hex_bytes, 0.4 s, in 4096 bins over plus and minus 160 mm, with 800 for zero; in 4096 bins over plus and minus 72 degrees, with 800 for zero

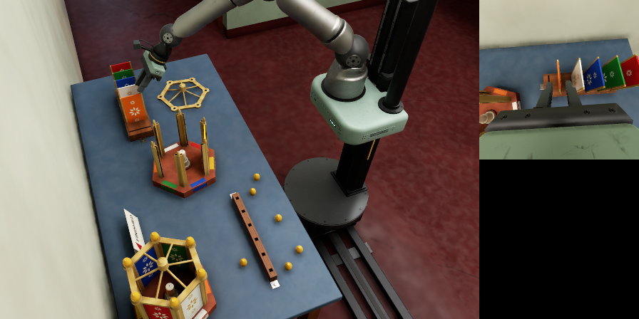R -359 1003 1194, -58 79 -21, -36 -3 93, 26. Camera 1202, 0 76 64, 100 0 0

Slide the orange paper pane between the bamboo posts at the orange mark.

7F37FA9BA800800800C36
